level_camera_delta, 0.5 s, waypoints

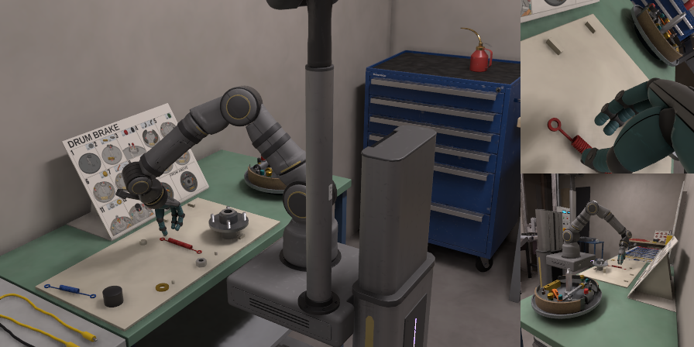R -265 778 1506, 0 100 0, 58 0 81, 25, tips 13 20 105, 20 58 105, 5 58 105. Base. Camera 1689, -1 38 92, 100 3 0

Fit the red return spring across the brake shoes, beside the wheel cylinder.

R500533500t500500500i500500500m500500500 B500500500
